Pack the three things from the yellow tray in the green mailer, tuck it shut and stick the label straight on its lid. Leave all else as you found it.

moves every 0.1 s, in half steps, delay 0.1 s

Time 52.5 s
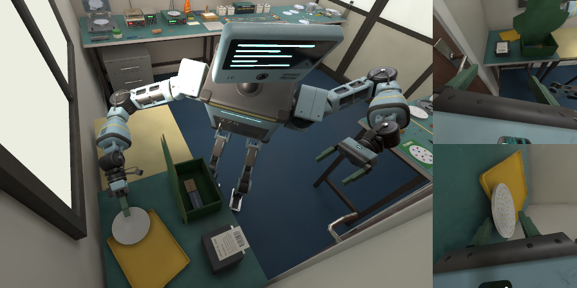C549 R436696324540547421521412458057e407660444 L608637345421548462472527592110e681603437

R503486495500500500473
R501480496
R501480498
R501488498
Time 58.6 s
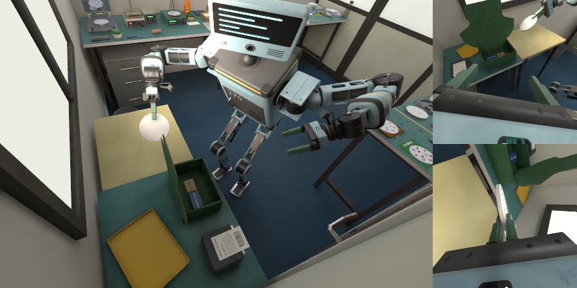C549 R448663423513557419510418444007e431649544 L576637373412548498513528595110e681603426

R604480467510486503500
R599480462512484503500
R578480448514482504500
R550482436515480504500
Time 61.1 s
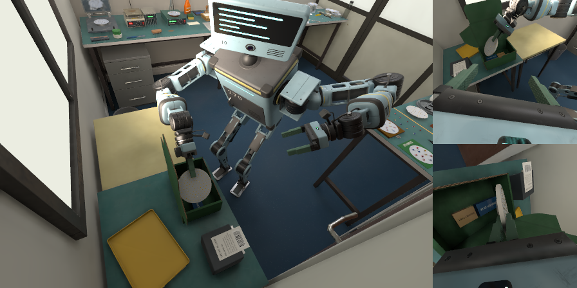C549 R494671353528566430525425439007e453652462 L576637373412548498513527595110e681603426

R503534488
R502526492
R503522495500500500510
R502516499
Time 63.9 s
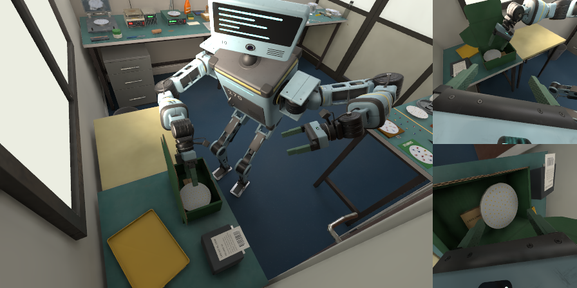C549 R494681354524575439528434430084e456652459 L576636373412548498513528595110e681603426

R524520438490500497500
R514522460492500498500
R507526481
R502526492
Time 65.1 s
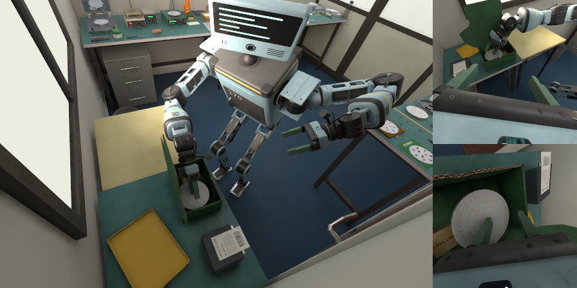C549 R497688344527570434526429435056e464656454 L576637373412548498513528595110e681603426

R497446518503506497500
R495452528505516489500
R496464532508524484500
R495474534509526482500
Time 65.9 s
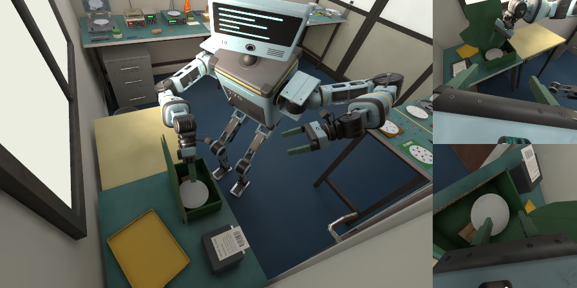C549 R495674355522572434496434425056e454652461 L576637373412548498513527595110e681603426

R496480530508526484500
R498486524507520487500
R498492516504512491500
R500496508502506494500
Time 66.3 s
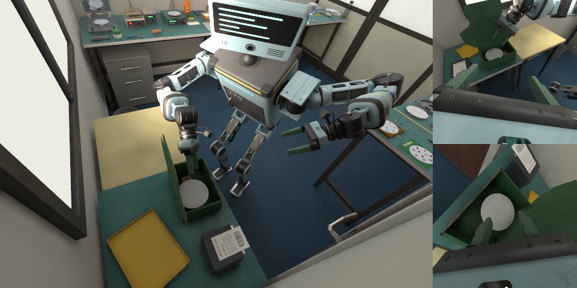C549 R494670362519574436474441424056e451651464 L576637373412548498513528595110e681603426

R499500502
hold
hold
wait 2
R500496506499504498506 L494508492502502499500
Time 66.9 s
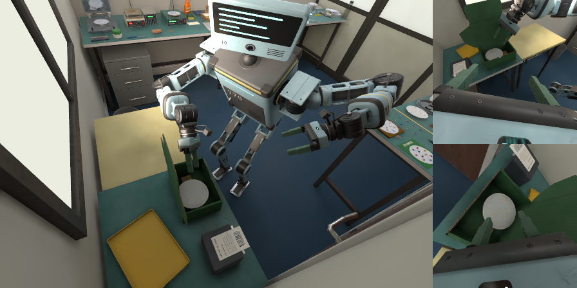C549 R494669363520574436471442424056e451651464 L576637373412548498513527595110e681603426

R500488515498510493500 L486520484505504497500
R500480525495518486500 L471536468509510496500
R500474533492524481500 L460548455514514495500
R501472537491528479500 L448556445514514493500
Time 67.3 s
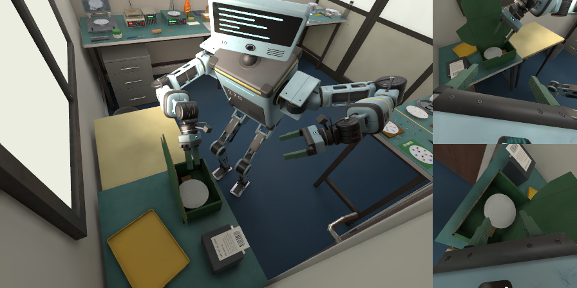C549 R494667366518572433462442428062e449652467 L573641370413550503517524596110e679603417

R500472539493530480500 L439554439515514491460
R498470539493528480500 L434544437514512493460
R499472537493526480500 L431534439512510495460
R494478531494524484500 L439520449507508496473
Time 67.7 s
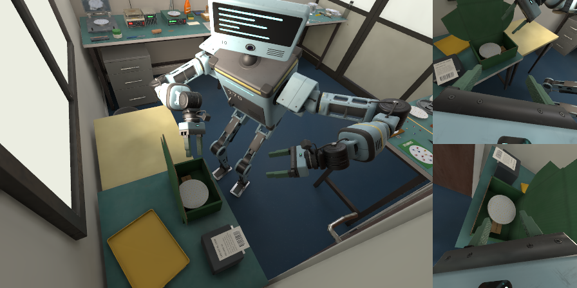C549 R494661374514565425440446442062e445656473 L560652357417553518529512595089e669612390

R491482527495520486500 L449510456
R488486524495518488500 L455502459502500501500e442640446
R481486526495520488500 L446500455504500499500e419620446
R465484532495524486500 L427496448
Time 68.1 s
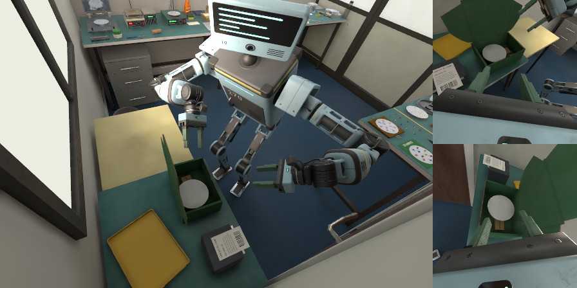C549 R492657381508560421425451455062e443658477 L549655347419554524533507594062e658641373

R449484536496528483500 L414494441502502499500
R445484537496532483500 L410492440502504499500
R445484537496532483500 L410494440502504499500
R447484536496532483500 L413494438502502499500
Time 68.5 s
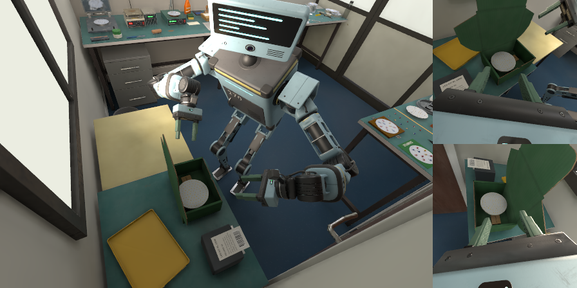C549 R483653388498557418413459473062e440661483 L531654335421554528535504594062e632656361

R451488529494532482500 L413492438502502501500
R462490519494530482500 L413492436502502501500
R471494507494528482500e501502504 L419494440502502499500
R482498497496526484500 L431496449
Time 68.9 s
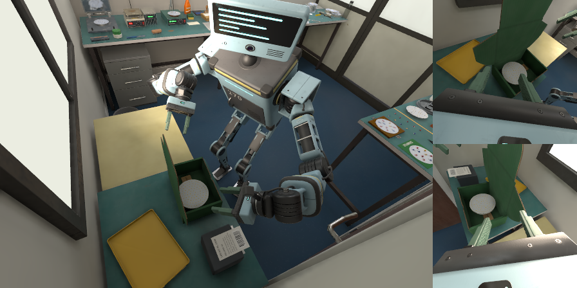C549 R472650395487555418404472496062e438662489 L512652322422554531538501593062e605653355

R488500491495524486500 L441496458500500500500
R490502489494526484500 L455500466500500500500
R488502489492530481500 L467498475
R488502489494530482500 L483500485
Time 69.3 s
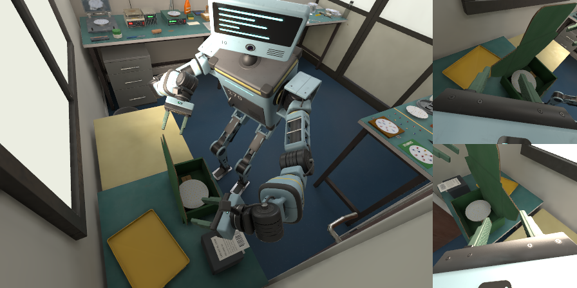C549 R469650393478554419403484516062e440664486 L499651313423555533539500592062e584641356

R488500489494528482500
R492500492493524486500
R495502495496516491500e503494490
R497502497499508496500
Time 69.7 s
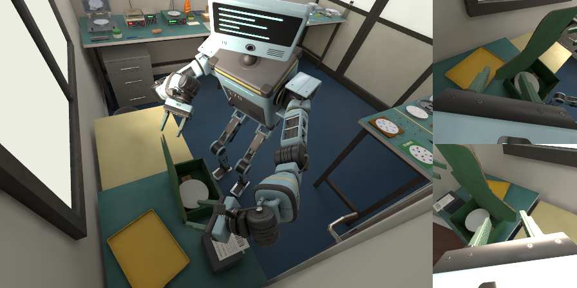C549 R467651391469554422407498536062e443666481 L497651311423555532538500592062e580638357

hold
R500500500
R500500500500500500500
R500500500500500500497
R497504495 L498506501
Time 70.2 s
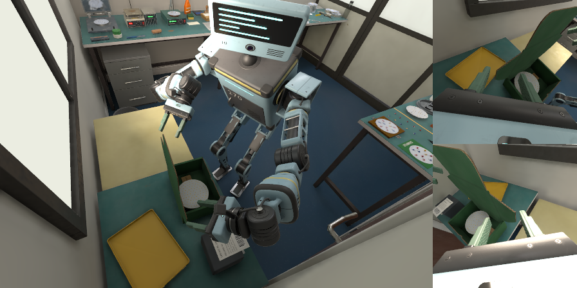C549 R466651391467555423408500539062e443665481 L497651311423555532538500592062e580638357

R492510490500500500495 L493514504502502501492
R489518480 L481522510
R484526473500498500500 L472528513
R484528467 L467532516
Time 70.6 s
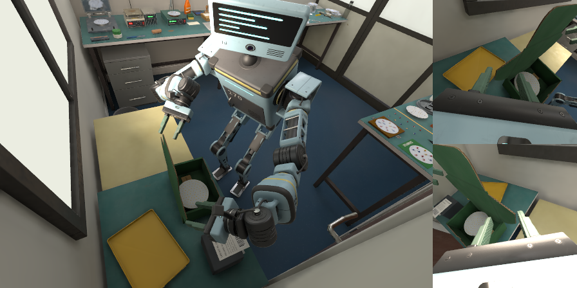C549 R465653388467555423408500540054e443666481 L495654312423554533539500592054e578639357

R484526465 L465528516
R487520470 L470522513
R491514479500500500489 L479516509500500500490
R496508491 L491508504
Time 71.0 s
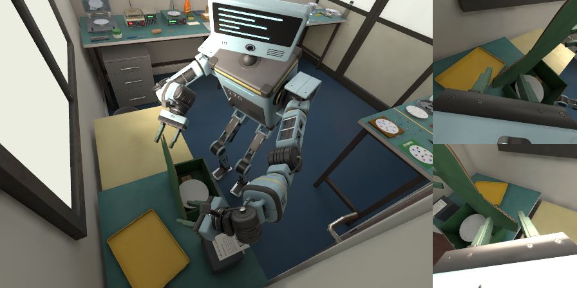C549 R461658381467555423408500539054e445667480 L488659315423554533539500592054e575642359

R501502498500502500492 L498502501498500499488
R503500503500506500500 L502500499498496499500
R507500504502510499494 L506498500499490498494
R511500507504516499500e505484481 L513498499499484496500
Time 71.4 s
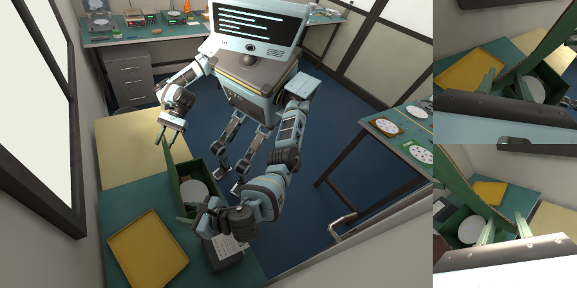C549 R461659380466555424409500541041e445668479 L487661316423555532538500592041e575644359

R517500506505522497494e503468474 L515498504499480496494
R519498507505526497500e505460466 L519498507499474496500
R521498506505528497494e510460461 L518498511499470496494
R526500503505530495500e520460454 L521500516498470493500
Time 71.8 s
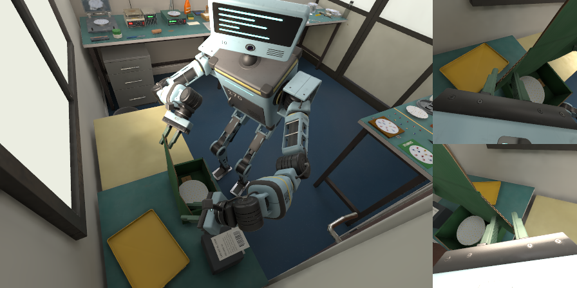C549 R464659382456558431416500554030e446662474 L490661316421558520524500597030e587651357

R528500503505532495495e528458449 L524500519498470493495
R537504501505532495500e534460447 L527504524500470494500
R541510502505534495495e541464447 L530506526502468492495
R546516499505532495500e544468449 L529508532504470491500
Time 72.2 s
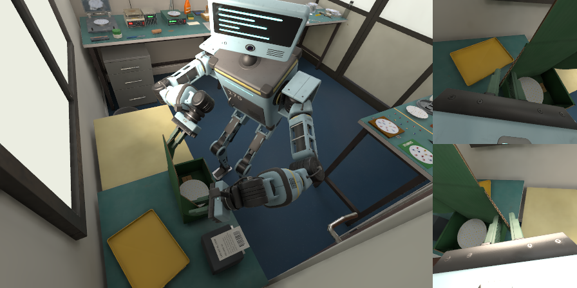C549 R470660383444562445430500572019e451654464 L495661320421562501501500600020e601655356

R548522500506530493495e538456456 L529512530505472489496
R541514492503518497500e527448468 L523512531505474487500
R531506485500504500510e518452478 L518514527504474485500
R526504480500494500500e512464487 L510508525503474488500
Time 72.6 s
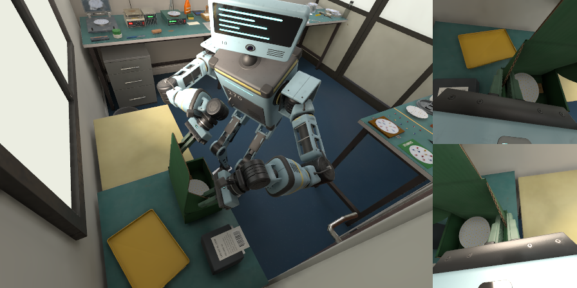C549 R480663382437566459446500584010e459645455 L501664326428568486480498598012e610654356

R524506477500490500510e508472492 L504508524503476490500
R520504480498492499500e508472492 L499506518502480492500
R512504485498496499500e505480495 L496504515503486495503
R506502491e505490495 L498502508503492497500
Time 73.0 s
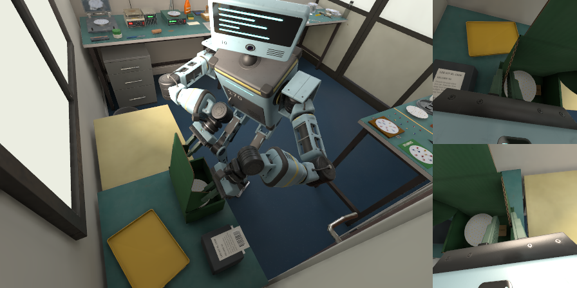C549 R485664378438565456442500581026e462638453 L503665331436573475463499593012e609653356

R503502495500498500500 L499500502501498498495
hold
hold
R500500500 L499500502500500500490
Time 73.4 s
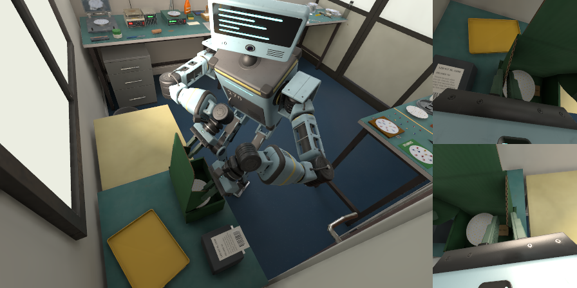C549 R486664376439565455441500581026e462636452 L503666332438574474460499592010e608653356

hold
L499500502
hold
hold
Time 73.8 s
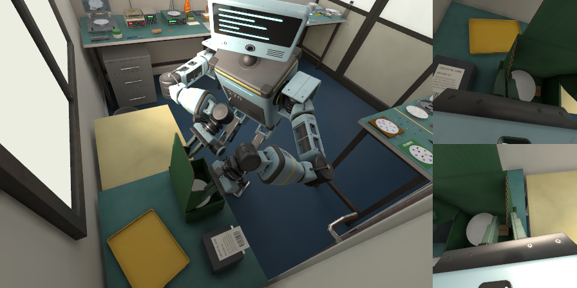C549 R486664376439565455441500581026e462636452 L503666332439574473459500591002e608653356

R511500499500498500500 L503504503498500508500
R521502499500494500507e505486497 L507510506496500515500
R525504500497484503500e498474501 L515516506492502523500
R523508500497474505507e485470511 L519522507489502528500
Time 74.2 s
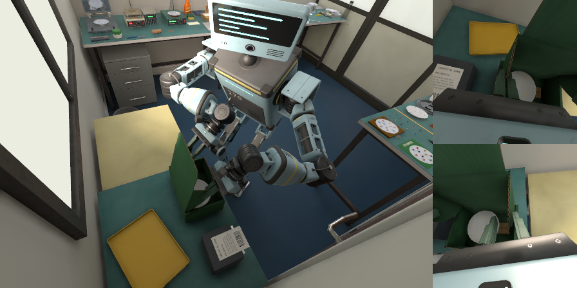C549 R489665376441564451437500577033e462634452 L504667333432567471460499591002e614656357

R516512500497472505500e479472515 L518528509486500529500
R512508501495476503500e479470517 L516528510486500529500
R512508503495476503500e481480516 L516530508486502529500
R514508502495476503507 L514530508486502529500
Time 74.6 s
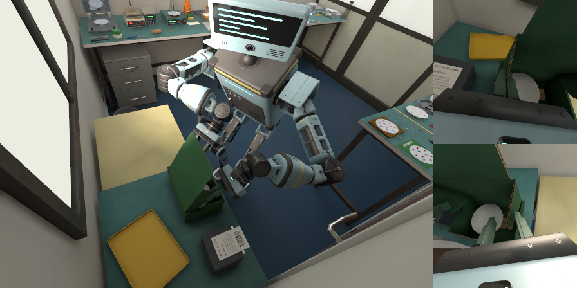C549 R492667377448561440425500566041e459629454 L507672334420549465459499591002e625661361

R514510504497476503500 L513532507486502529500
R512510503495476503500 L510532509487502528500
R512510503495476503500 L508530508488502522500e521556539
R512510503495476505504 L507524506490502514500e512548534
